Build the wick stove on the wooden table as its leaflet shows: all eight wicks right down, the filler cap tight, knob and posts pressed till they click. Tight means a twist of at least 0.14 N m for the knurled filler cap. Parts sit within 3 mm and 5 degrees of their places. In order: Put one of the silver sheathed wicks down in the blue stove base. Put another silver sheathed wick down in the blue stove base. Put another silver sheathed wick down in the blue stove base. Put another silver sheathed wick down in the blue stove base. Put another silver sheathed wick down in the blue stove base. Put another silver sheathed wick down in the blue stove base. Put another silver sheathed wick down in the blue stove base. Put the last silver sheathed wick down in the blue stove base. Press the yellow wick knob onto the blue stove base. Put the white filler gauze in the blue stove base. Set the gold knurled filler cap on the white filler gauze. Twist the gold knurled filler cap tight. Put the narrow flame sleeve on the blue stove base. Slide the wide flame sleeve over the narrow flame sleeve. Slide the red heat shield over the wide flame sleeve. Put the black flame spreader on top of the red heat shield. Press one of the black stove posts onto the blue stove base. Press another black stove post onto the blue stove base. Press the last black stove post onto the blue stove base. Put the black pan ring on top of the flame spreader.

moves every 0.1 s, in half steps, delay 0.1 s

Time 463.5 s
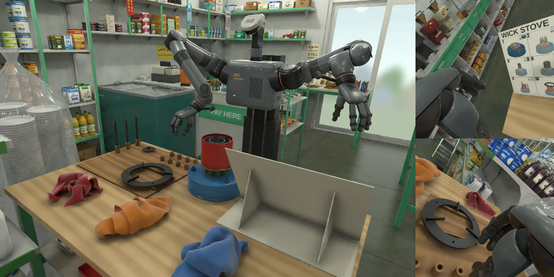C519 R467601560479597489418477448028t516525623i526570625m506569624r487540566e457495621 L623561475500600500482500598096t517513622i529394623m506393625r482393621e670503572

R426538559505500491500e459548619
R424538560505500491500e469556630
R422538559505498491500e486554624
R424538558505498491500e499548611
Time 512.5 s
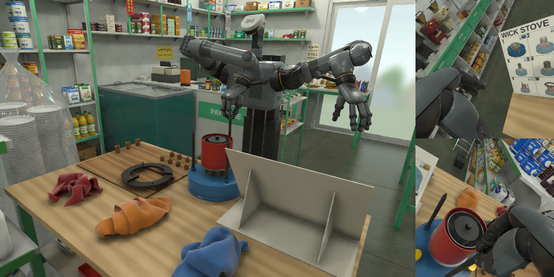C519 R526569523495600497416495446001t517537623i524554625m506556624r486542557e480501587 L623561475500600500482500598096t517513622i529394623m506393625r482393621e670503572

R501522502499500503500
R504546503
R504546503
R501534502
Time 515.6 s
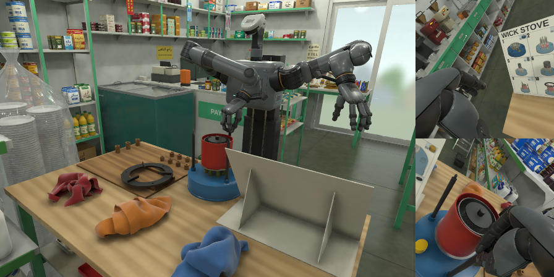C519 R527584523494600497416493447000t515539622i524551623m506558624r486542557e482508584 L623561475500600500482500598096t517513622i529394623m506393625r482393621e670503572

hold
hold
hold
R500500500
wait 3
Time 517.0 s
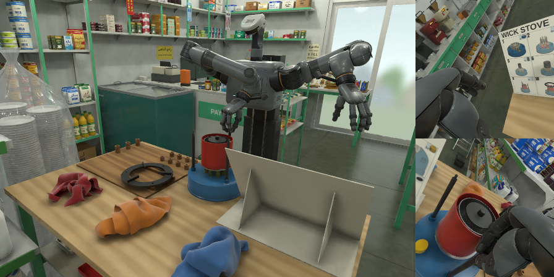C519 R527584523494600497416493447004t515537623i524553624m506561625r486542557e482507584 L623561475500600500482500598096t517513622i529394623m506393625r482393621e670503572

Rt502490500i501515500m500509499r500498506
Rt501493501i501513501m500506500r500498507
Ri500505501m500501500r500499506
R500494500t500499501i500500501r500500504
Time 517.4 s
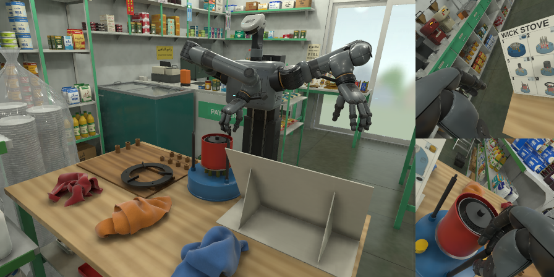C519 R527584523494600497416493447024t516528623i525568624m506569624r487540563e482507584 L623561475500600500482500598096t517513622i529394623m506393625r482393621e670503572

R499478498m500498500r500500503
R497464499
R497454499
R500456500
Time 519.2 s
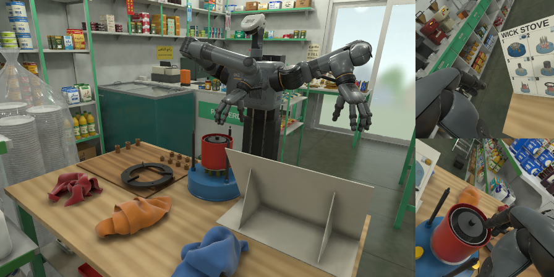C519 R527574523494600497416493447096t517488622i529606624m506605625r482603622e481503586 L623561475500600500482500598096t517513622i529394623m506393625r482393621e670503572

R494502501t500505501i500496501m500497499r500496499
R483506501502500499500t500510502i499490501m500490500r501489500
R470512503503502501500t500515502i499489501m500488500r501489500
R457516503503502501500i499488500m500488500r501488500
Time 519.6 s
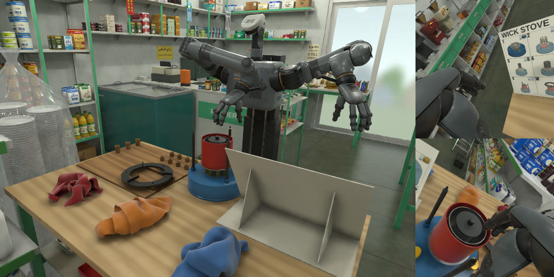C519 R524575523494600497416494447089t517493623i528598625m506600625r483598621e480503587 L623561475500600500482500598096t517513622i529394623m506393625r482393621e670503572

R444522504503502501500i499489500m500488500r501489500
R434526505502504499500i499489500m500488500r501489500
R426530506504504500500t499502498i499489500m500488500r501488500
R423530505504504500500t499507499i499489500m500488500r501488500
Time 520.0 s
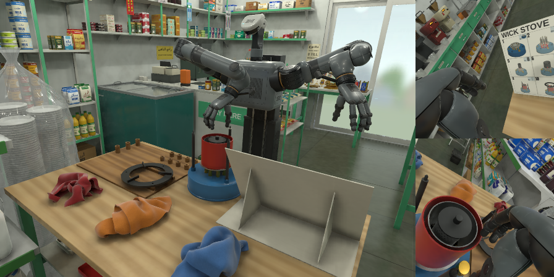C519 R511580524494600500414495449064t517503624i527584625m506584625r484584621e473505591 L623561475500600500482500598096t517513622i529394623m506393625r482393621e670503572

R420532505504504500500t500509500i499488500m500488500r501488500
R420530505503504501500t500510500i499488500m500488500r501489500
R418532505503504501500t500511500i499494500m500495500r500494500
R419532507504504500500t500510500i500495500m500495500r500496500
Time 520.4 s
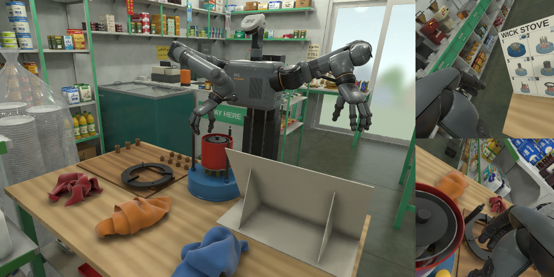C519 R494587525494600503413496451040t517513624i526570625m506570625r485569621e464508597 L623561475500600500482500598096t517513622i529394623m506393625r482393621e670503572

R419532507504504500500t500511500
R420530505503504501500t500504499i500495499m500497499
R420532505504504503500t500501500i500499500m500499500
R420532505504502500500t500501500
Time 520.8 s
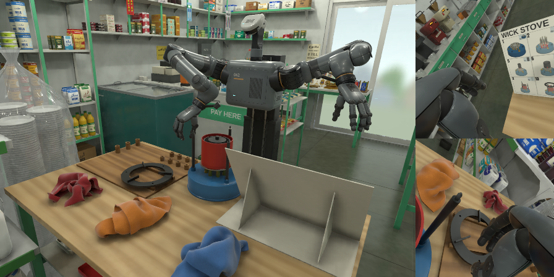C519 R476594527494600506412497453026t517523624i525565624m506566624r486567621e458511604 L623561475500600500482500598096t517513622i529394623m506393625r482393621e670503572

R421534506504504500500t501512498i500495499m500497500
R421534506503504501500t500502500i500501500m500501500
R421536506503504501500t500501500m500501500
R423538505503504501500
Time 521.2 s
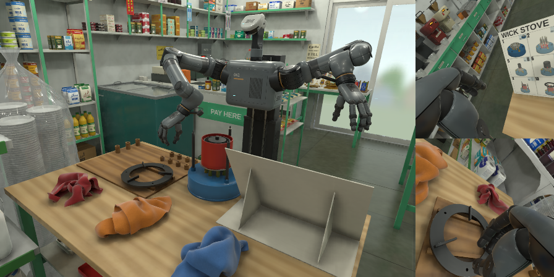C519 R458602528494599510410499456020t517529623i525564624m506566625r486567621e454515609 L623561475500600500482500598096t517513622i529394623m506393625r482393621e670503572

R425540505503504501500
R425542505504504500500
R429544505
R435544504503502501500
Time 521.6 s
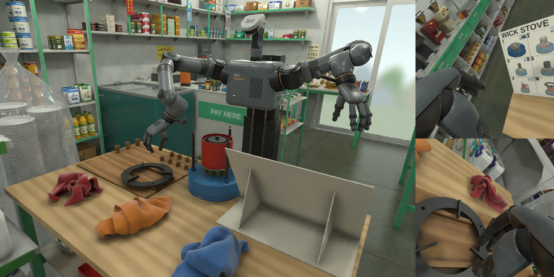C519 R441611530494599513409500458023t517527623i525567625m506567625r486567621e451521611 L623561475500600500482500598096t517513622i529394623m506393625r482393621e670503572

R444544504503504501500
R460542504503504501500
R472538502
R483530501
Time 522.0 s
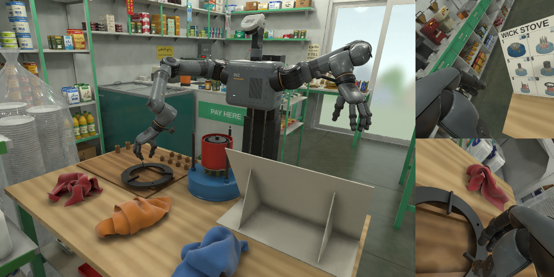C519 R430621531494599516408501460023t517527623i525567625m506567625r486567621e451527610 L623561475500600500482500598096t517513622i529394623m506393625r482393621e670503572

R494522501501500502500
hold
R501502502
hold
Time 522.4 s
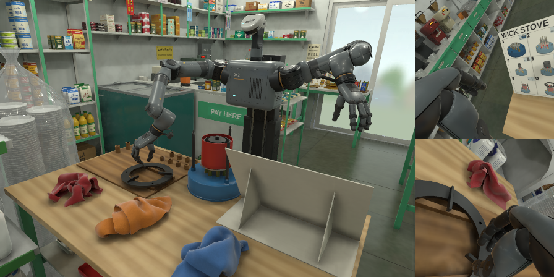C519 R429624531493598517408500460023t517527623i525567625m506567625r486567621e452530609 L623561475500600500482500598096t517513622i529394623m506393625r482393621e670503572

hold
R501510502
R502522504497500499500
R501532502
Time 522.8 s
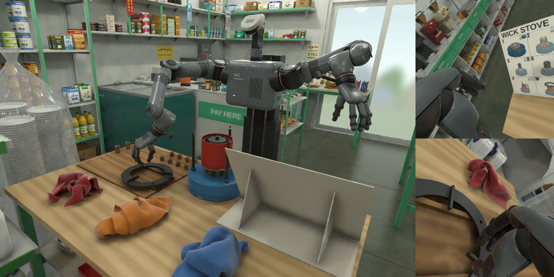C519 R429626531493598516408500460023t517527623i525567625m506567625r486567621e452531609 L623561475500600500482500598096t517513622i529394623m506393625r482393621e670503572

R500532500500500500500
R500526500
R500518500
R502508499
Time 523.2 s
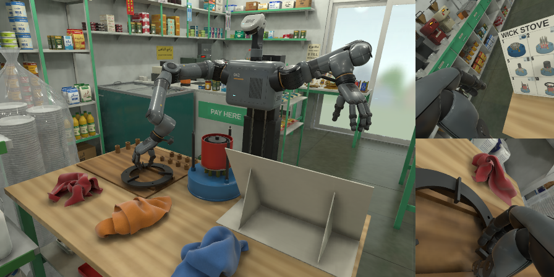C519 R429632531494599516408500460023t517527623i525567625m506567625r486567621e452534607 L623561475500600500482500598096t517513622i529394623m506393625r482393621e670503572

hold
hold
hold
Rt500505500i500495500m500495500r501494500
hold
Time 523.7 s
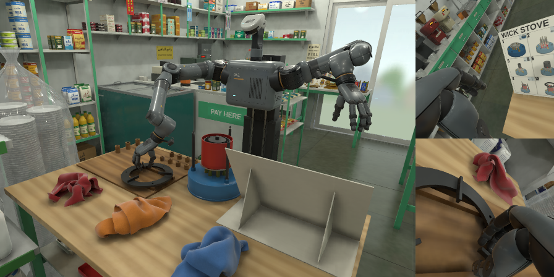C519 R429633531493599516408500460023t517527623i525567625m506567625r486567621e453535607 L623561475500600500482500598096t517513622i529394623m506393625r482393621e670503572

Ri499494500m500495500r501494500
Rt500504500i499494500m500495500r501494500
Rt500504500i499494500m500495500r501494500
Rt500504500i499494500m500495500r501494499
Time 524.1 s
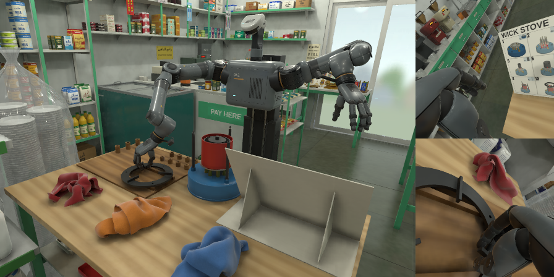C519 R429633531493599516408500460010t517533623i525559625m506560625r486559622e452535607 L623561475500600500482500598096t517513622i529394623m506393625r482393621e670503572

Rt500504500i499494500m500495500r500499499
Rt500504500i500497500m500495500
Rt500506498i500495498m500498499r500499500
Rt502520492i499487494m500495497r500498499
Rt504533483i498479489m500491494r500496498
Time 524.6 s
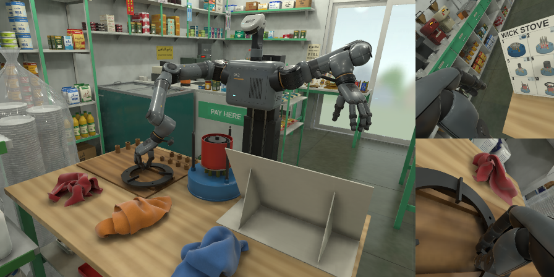C519 R429633531493599516408500460003t517536624i524555626m506555625r487556621e452535607 L623561475500600500482500598096t517513622i529394623m506393625r482393621e670503572

Rt505536480i498477488m500489494r500495498
Ri498477488m500489494r500496499
Rt506535481
hold
Rr500495498
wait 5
R500480500
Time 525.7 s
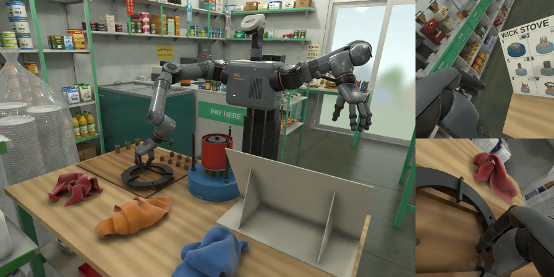C519 R429633531493599516408500460000t516538623i524554625m506555624r487555620e453535607 L623561475500600500482500598096t517513622i529394623m506393625r482393621e670503572

R500460500
R500442500
R501426502
R502410499498498501500t507535481i498476488m500490495r500498500
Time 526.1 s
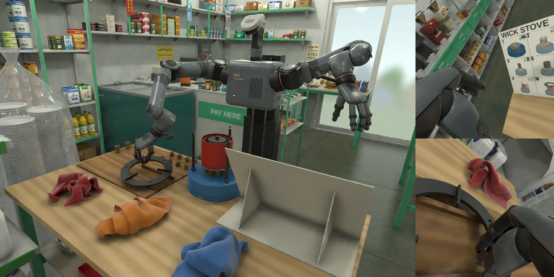C519 R429624531493598516408500460000t517538623i524555625m506554624r487553619e451531609 L623561475500600500482500598096t517513622i529394623m506393625r482393621e670503572

R506400499496498500500
R513396498494498501500
R519398498494496501500
R526402499494496501500
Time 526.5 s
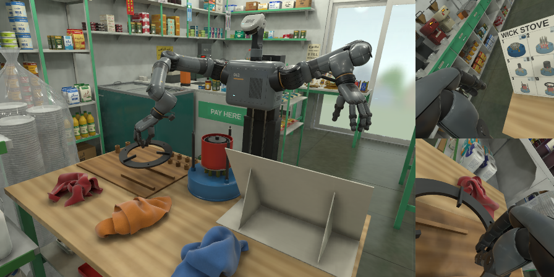C519 R431603531492599513409498459000t518539623i524555625m506554624r487552619e450520615 L623561475500600500482500598096t517513622i529394623m506393625r482393621e670503572

R533402495494496501500e505452520
R545406492e510454511
R554414492496498500500e511460508
R564422490494496501500t505534481i498474487
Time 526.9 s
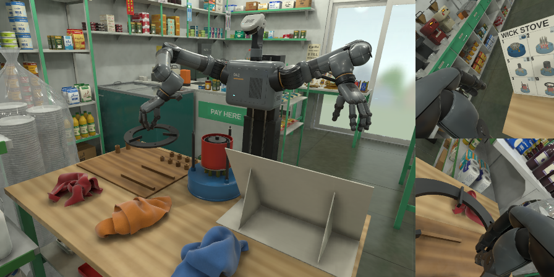C519 R440582529491599509410496457000t518539623i524555625m506554624r487552620e451510619 L623561475500600500482500598096t517513622i529394623m506393625r482393621e670503572

R572428488494496501500
R581440488494496501500
R589450487
R594460484496498500500
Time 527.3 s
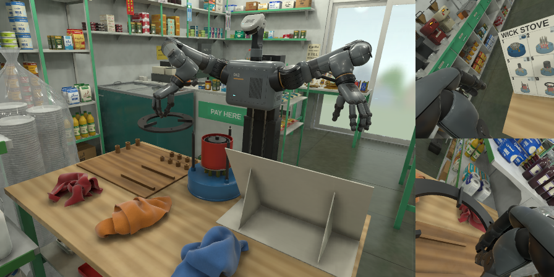C519 R456568527490599505411493454000t518539623i524555625m506554624r487552620e454503619 L623561475500600500482500598096t517513622i529394623m506393625r482393621e670503572

R596468483494496501500
R597474485494496501500
R599478484494496501500
R599482484494496501500
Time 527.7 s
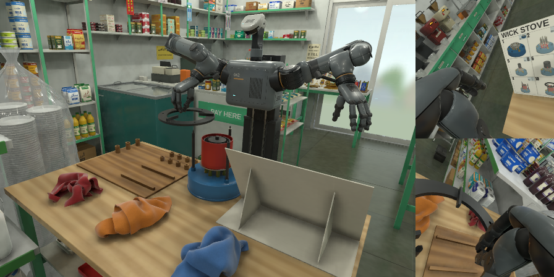C519 R477562523489599501413491452000t518539623i524555625m506554624r487552620e459499611 L623561475500600500482500598096t517513622i529394623m506393625r482393621e670503572

R597488485
R592496485496498500500
R583506487494496501500
R561520493e532498469
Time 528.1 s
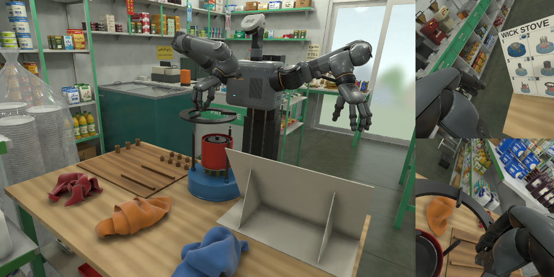C519 R498560519488599498414488451000t518539623i524555625m506554624r487553620e468497600 L623561475500600500482500598096t517513622i529394623m506393625r482393621e670503572

R539530495495498498500
R519532498
R504528500
R500516500
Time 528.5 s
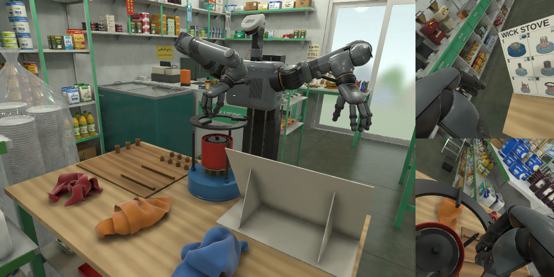C519 R506567518488599496414487450000t518539623i524555625m506554624r487553620e474498594 L623561475500600500482500598096t517513622i529394623m506393625r482393621e670503572

hold
hold
hold
hold
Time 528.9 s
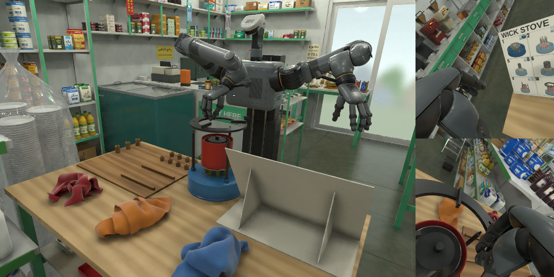C519 R506568518488599496414487450000t518539623i524555625m506554624r487553620e474499594 L623561475500600500482500598096t517513622i529394623m506393625r482393621e670503572

R499508503498502501500
R499520503501504502500
R501524502500504500500
R500522500t504534482i498473486r500499500
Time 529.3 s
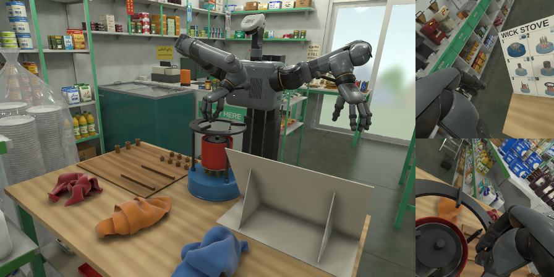C519 R505572518487599497414487451000t518539623i524555625m506554624r487553620e474500593 L623561475500600500482500598096t517513622i529394623m506393625r482393621e670503572

R500514500
hold
hold
R501496502
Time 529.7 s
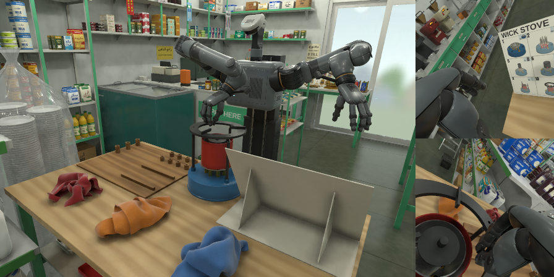C519 R505575518487599496413487452000t517538623i524555625m506554624r487553620e475501591 L623561475500600500482500598096t517513622i529394623m506393625r482393621e670503572

hold
R500498500500502500500
R500500500500504500500
R500502500500504500500
R500502500
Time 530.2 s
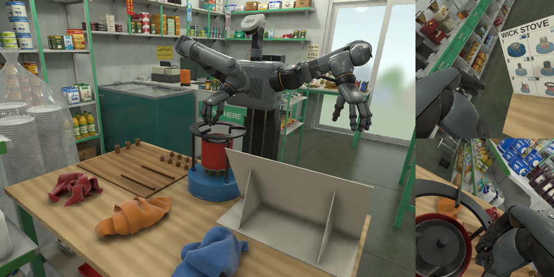C519 R506575518487599497413487453000t517538623i524555625m506554624r487553620e475501591 L623561475500600500482500598096t517513622i529394623m506393625r482393621e670503572

R501504502
R501508502
R501510502
R500508500
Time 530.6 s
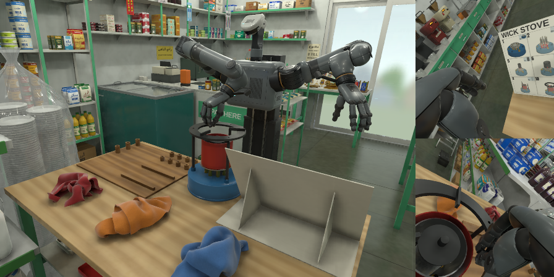C519 R505576518487599498412487454000t517538623i524555625m506554624r487553620e475502590 L623561475500600500482500598096t517513622i529394623m506393625r482393621e670503572

R500508500
R501508502
hold
hold
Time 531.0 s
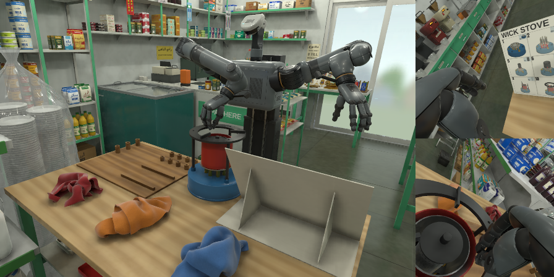C519 R505579518487599498412487454000t517538623i524555625m506554624r487553620e475503590 L623561475500600500482500598096t517513622i529394623m506393625r482393621e670503572

R500500500500500500500t504526488i498479490m500493497r500499500
Rt501509497i499493497m500497499
Rt500499500i500501500m500501500r500501500
Rt500499500i500501500m500501500r500501500
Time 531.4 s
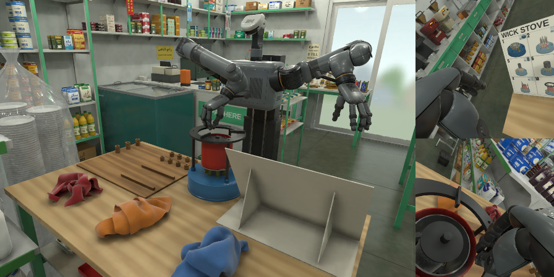C519 R505579518487599498412487454001t517537623i524555625m506555624r487554620e476503589 L623561475500600500482500598096t517513622i529394623m506393625r482393621e670503572

Rt500499500i500502500m500502500r500502500
Rt500499500i500502500m500502500r500503500
Rt500495500i501507500m500506500r500505500
Rt500490500i501509499m500508500r499510500
Rt500493500i501507499m500507500
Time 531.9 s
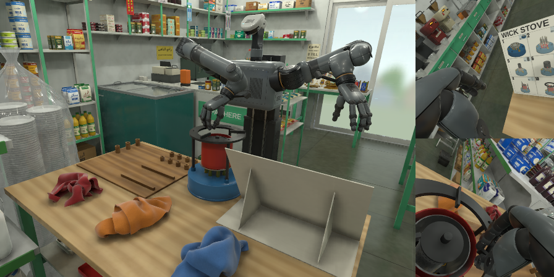C519 R506579518487599498412487454007t517535623i525559626m506558625r487557620e476503590 L623561475500600500482500598096t517513622i529394623m506393625r482393621e670503572

hold
R501498502i500501500m500502500r500502501
R501486502
R501470502
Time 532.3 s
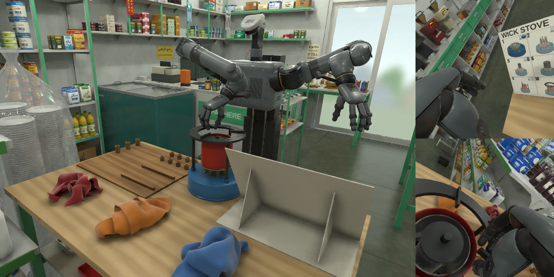C519 R506579518487599498412487454021t517528623i525566625m506565625r486566621e475503590 L623561475500600500482500598096t517513622i529394623m506393625r482393621e670503572

R501452506
R502438514
R507428530
R512424545
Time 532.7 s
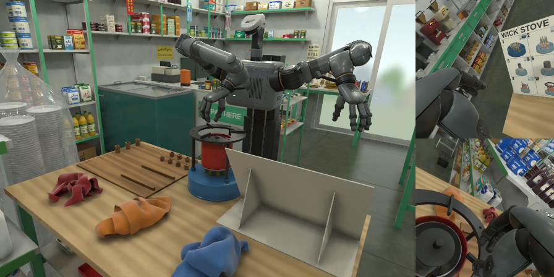C519 R506569519487599497412487454022t517527623i525566625m506565625r486566621e475499593 L623561475500600500482500598096t517513622i529394623m506393625r482393621e670503572

R514430558
R517440563
R514458558
R511474546
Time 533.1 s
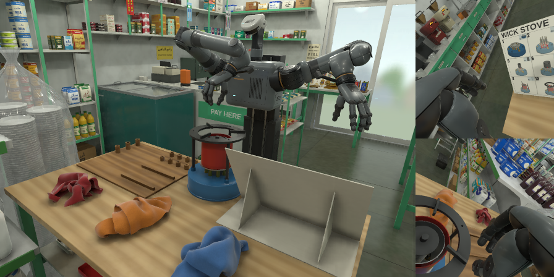C519 R509554531487599497412487454022t517527623i525566625m506565625r486566621e472491601 L623561475500600500482500598096t517513622i529394623m506393625r482393621e670503572

R507488523
R502498508
R500500500
hold
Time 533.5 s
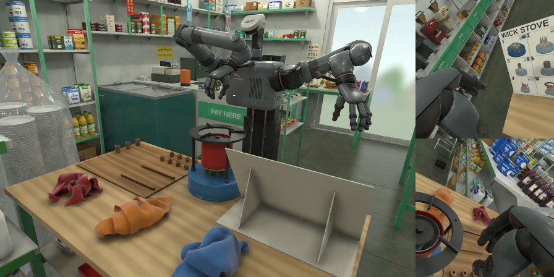C519 R511550537487599497412487454022t517527623i525566625m506565625r486566621e471489604 L623561475500600500482500598096t517513622i529394623m506393625r482393621e670503572

hold
hold
hold
hold
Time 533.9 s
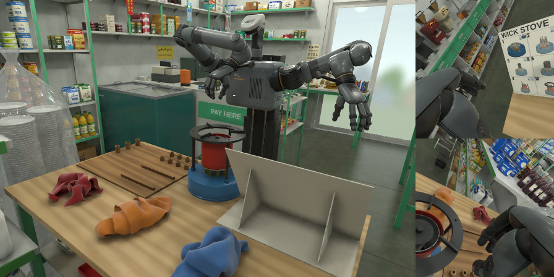C519 R511550537487599497412487454022t517527623i525566625m506565625r486566621e471489604 L623561475500600500482500598096t517513622i529394623m506393625r482393621e670503572

hold
hold
hold
hold
